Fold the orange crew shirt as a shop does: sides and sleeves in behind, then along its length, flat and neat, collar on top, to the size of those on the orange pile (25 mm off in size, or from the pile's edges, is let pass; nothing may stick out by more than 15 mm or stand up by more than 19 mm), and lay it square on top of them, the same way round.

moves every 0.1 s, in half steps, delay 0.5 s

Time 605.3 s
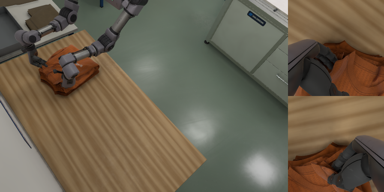C557 R381815490582553478445583493003t515534625i521552626m505552626r489548622l472548609e411765563 L415812470462553576495417556061t515491625i524416626m505415626r486416621l464415609e478769516

hold
hold
Lt500499500i500501500m500502500r500502500l501503500
L498500498t500496500i500504500m500506500r500505500l501506500
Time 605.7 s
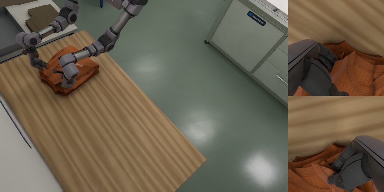C557 R382818489582553478445583493003t515534625i521552626m505552626r489548622l472548609e412764562 L415812470462553576495417556061t515491625i524416626m505415626r486416621l464415609e478769516

L496500498
L496500498t500496500i500505500m500506500r500505500l501506500
L496500498t500496500i500505500m500506500r500505500l501506500
Lt500496500i500505500m500506500r500505500l501506500
L498500500t500496500i499505500m500506500r500505500l501505500
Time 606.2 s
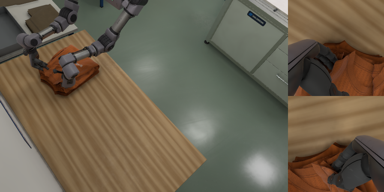C557 R382819488582553478445583493003t515534625i521552626m505552626r489548622l472548609e412764562 L415812470462553576495417555058t515490625i524417626m505417626r486417621l465418609e478769516

L496500500t500496500i499506500m500506500r500505500l501505500
L496500498t500495500i499506500m500506500r500504500l501505500
Lt500495500i499506500m500506500r500504500l501505500
L498500498t500495500i499506500m500506500r500504500l501505500
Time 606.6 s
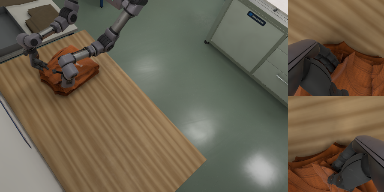C557 R382818488582553478445583493003t515534625i521552626m505552626r489548622l472548609e412764562 L414812470462553576495417556046t515485625i523423626m505425626r487424621l466426609e478768516

L498502498t500495500i499506500m500506500r500504500l501505500
L500504496t500495500i499506500m500506500r500504500l501504500
Lt500494500i499506500m500506500r500504500l501504500
L500502496t500494500i499506500m500506500r500504500l501504500
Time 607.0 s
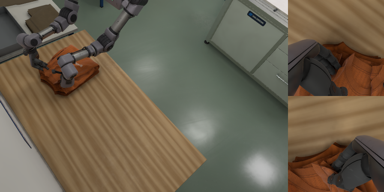C557 R382818488582553478445583493003t515534625i521552626m505552626r489548622l472548609e412764562 L413812470462553576495417556033t515480625i523430626m505433626r487429621l468432609e477768515

L498504496t500494499i499507499m500507499r500504500l501504500
Lt500494499i499507499m500507499r500504500l501504500
L500502498t500495500i499506500m500506500r500504500l501505500
L500504496i500504500m500505500r500504500l501505500
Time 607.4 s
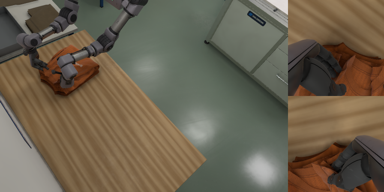C557 R382818488582553478445583493003t515534625i521552626m505552626r489548622l472548609e412764562 L413813469462553576495417555020t515474625i522438626m505440626r488434621l469437609e477768515

L500504494t500497501i500505500m500505500r500504500l501505500
L502502496t500495500i499506499r500504500l501505500
L502502496t500494500r500504500l501505500
L502502498t500494500r500504500l501504500
